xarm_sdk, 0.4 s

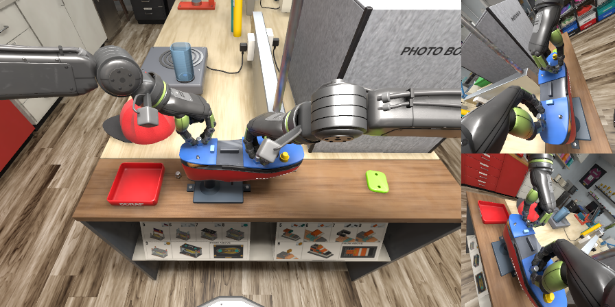R 415 -65 1006, 3 2 -100, 81 58 4, 10, tips 15 34 124, 24 62 125, 6 57 124, -9 40 60, -21 39 54. L 467 75 1006, 0 -3 -100, -43 90 -3, 10, tips 15 -34 124, 24 -59 125, 6 -59 125, -10 -40 61, -21 -40 55. Base. Head 0 50. Camera 100 0 1392, 64 0 -77, 0 -100 0
right.set_servo_cartesian([414.6, -65.0, 1005.6, 178.0, 0.3, 125.8])
right.set_gripper_position(88)
right.move_thumb(14.5, 34.5, 123.8)
right.move_index(24.3, 61.8, 125.4)
right.move_middle(6.4, 57.1, 124.2)
right.move_ring(-9.5, 40.1, 59.9)
right.move_little(-21.1, 39.4, 54.4)
left.set_servo_cartesian([467.1, 74.7, 1005.6, -178.4, -0.5, -154.5])
left.set_gripper_position(93)
left.move_thumb(14.7, -33.8, 124.1)
left.move_index(23.6, -59.2, 125.3)
left.move_middle(6.0, -59.3, 125.1)
left.move_ring(-9.7, -40.2, 60.8)
left.move_little(-20.8, -40.2, 55.1)
base.move(0.0, 0.0, 0.0)
head.move(0.0, 50.0)

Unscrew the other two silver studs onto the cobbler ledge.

right.set_servo_cartesian([415.0, -64.3, 1005.0, 177.8, -0.1, 151.1])
right.set_gripper_position(0)
right.move_thumb(16.8, 49.6, 118.9)
right.move_index(21.9, 51.5, 122.5)
right.move_middle(6.2, 52.9, 122.6)
right.move_ring(-9.5, 41.1, 57.5)
right.move_little(-21.2, 40.9, 51.3)
left.set_servo_cartesian([466.0, 74.0, 1003.7, -178.8, -0.6, -129.1])
left.set_gripper_position(0)
left.move_thumb(17.6, -52.7, 117.2)
left.move_index(21.6, -48.8, 121.5)
left.move_middle(5.8, -49.0, 120.4)
left.move_ring(-9.7, -40.7, 57.4)
left.move_little(-21.1, -41.0, 51.8)
